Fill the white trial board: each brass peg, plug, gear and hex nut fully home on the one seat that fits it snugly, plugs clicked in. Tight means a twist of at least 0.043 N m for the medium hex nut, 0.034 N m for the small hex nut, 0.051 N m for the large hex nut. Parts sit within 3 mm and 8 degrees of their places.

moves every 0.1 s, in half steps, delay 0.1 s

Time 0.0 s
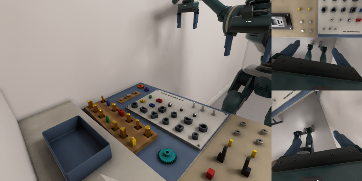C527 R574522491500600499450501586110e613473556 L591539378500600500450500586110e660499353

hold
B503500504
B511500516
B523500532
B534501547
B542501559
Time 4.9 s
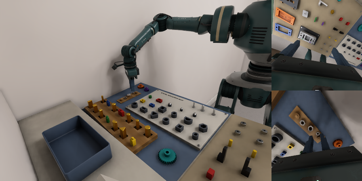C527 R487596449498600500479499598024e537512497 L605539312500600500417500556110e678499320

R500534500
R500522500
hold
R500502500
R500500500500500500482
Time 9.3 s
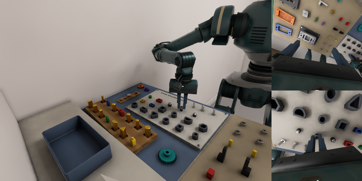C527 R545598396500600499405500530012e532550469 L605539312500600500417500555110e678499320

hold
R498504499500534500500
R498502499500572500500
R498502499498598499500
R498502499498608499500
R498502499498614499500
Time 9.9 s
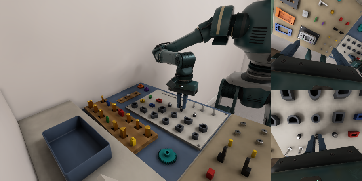C527 R545598396500600500433501574012e533552469 L605539312500600500417500555110e678499320

R500502500500616500500
R500502500500616500500
R500502500498616499500
R500502500498616499500
R500502500498614499500e503506500
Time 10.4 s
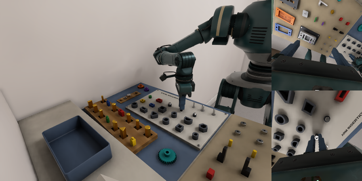C527 R545598396500600500531500595012e535556469 L605539312500600500417500555110e678499320

R500502500500614500500
R500502500500614500500e499498502
R500502500500616500500
R500502500498614499500e502502501
R500502500498616499500e499496502
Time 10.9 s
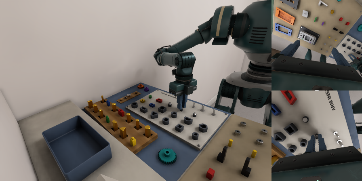C527 R545598396500600500598500522012e535557469 L605539312500600500417500556110e678499320

R501502498500614500500
R501502498500614500500e499498502
R501502498498614499500
R501502498498616499500e503504500
R501502498498614499500e497496500
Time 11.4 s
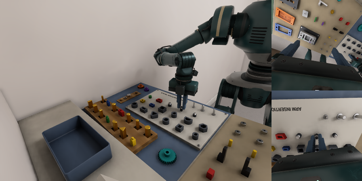C527 R545598396500600500568500427012e535557469 L605539312500600500417500556110e678499320

R501502498498614499500
R501502498498614499500e503504500
R501502498498614499500e499496502
R501502498498612499500
R501502498498602499500
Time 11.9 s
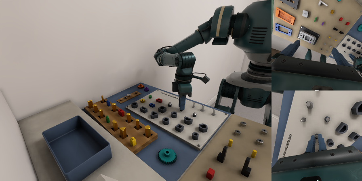C527 R545598396500600500472500404012e535557469 L605539312500600500417500556110e678499320

R500502500498588499500
R501502498498566499500
R501502498500546500511
R501502498500524500500
hold
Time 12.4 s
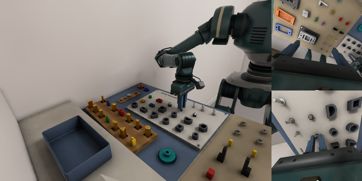C527 R545598396500600500421500439023e537560468 L605539312500600500417500555110e678499320

hold
hold
hold
R497500500498464499500
R497498500498426499500
R499498502500398500500
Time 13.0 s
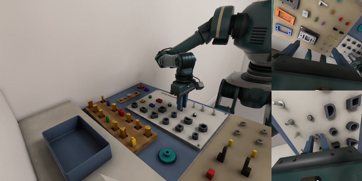C527 R544598396501600499431500427023e536558469 L605539312500600500417500556110e678499320

R500500500500386500500
R500500500499380502500
R500500500499378502500
R500500500499376502500
R500500500499376502500
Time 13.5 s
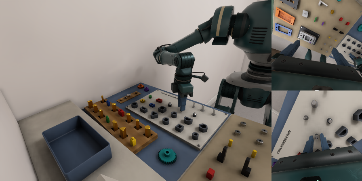C527 R544598396501600499529499404023e533553470 L605539312500600500417500556110e678499320

R500500500500376503500
R500500500500376503500
R500500500500376500500
R500500500500376500500
R500500500499376502500
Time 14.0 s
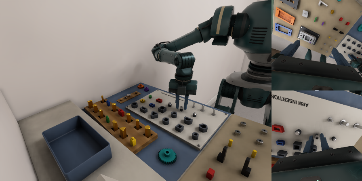C527 R544598396501600499599499484023e532549470 L605539312500600500417500556110e678499320

R500500500499376502500
R500500500502378501500
R500500500502378501500
R500500500499376502500
R500500500499376502500
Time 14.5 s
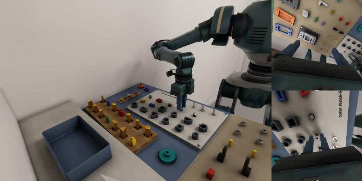C527 R544598396501600499557500582023e530546470 L605539312500600500417500555110e678499320

R500500500500378500500
R500500500500378500500
R500500500499378502500
R500500500500378503500
R500500500500392503500
